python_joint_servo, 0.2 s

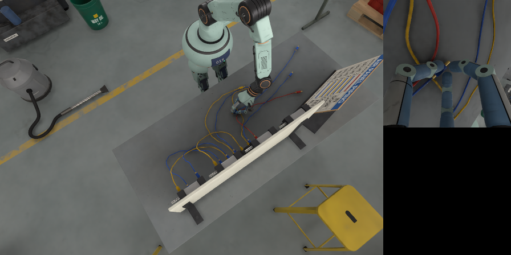R joints 1 43 111 118 -43 27, 444 -161 875, -4 -60 -80, -88 -35 31, 11, tips 0 -15 144, 11 6 143, -11 7 143. Torso joints 314. Base. Camera 835 -601 2083, -35 14 -93, 55 83 -8
arm.servo_j([0.022, 0.754, 1.932, 2.055, -0.743, 0.465])
arm.gripper.move(0.011)
arm.move_thumb(0.000, -0.015, 0.144)
arm.move_index(0.011, 0.006, 0.143)
arm.move_middle(-0.011, 0.007, 0.143)
torso.move(0.314)
base.move(0.000, 0.000, 0.000)

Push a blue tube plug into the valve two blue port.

arm.servo_j([0.024, 0.769, 1.933, 2.034, -0.734, 0.489])
arm.gripper.move(0.015)
arm.move_thumb(0.000, -0.016, 0.147)
arm.move_index(0.013, 0.007, 0.147)
arm.move_middle(-0.013, 0.008, 0.147)
